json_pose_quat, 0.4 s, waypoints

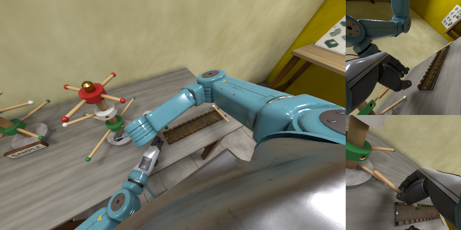R 427 -101 120, 9 -5 -99, 84 -54 10, 8, tips 15 36 124, 21 58 125, 4 59 125. L 324 -92 111, 47 -52 -71, -43 56 -70, 20, tips 15 -29 124, 21 -64 126, 4 -64 125. Base. Head -32 53. Camera 134 -39 587, 51 -32 -80, -53 -85 0
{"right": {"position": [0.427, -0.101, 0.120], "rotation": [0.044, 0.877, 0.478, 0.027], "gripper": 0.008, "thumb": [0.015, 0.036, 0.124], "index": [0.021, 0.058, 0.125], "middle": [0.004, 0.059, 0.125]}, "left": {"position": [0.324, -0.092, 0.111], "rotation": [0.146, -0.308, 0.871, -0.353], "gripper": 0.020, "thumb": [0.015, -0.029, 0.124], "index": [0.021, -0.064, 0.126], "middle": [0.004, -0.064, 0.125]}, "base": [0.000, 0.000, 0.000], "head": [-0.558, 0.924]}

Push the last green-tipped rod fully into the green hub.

{"right": {"position": [0.431, -0.065, 0.118], "rotation": [0.078, 0.930, 0.358, 0.029], "gripper": 0.000, "thumb": [0.016, 0.045, 0.121], "index": [0.021, 0.052, 0.123], "middle": [0.004, 0.056, 0.124]}, "left": {"index": [0.021, -0.064, 0.125]}}
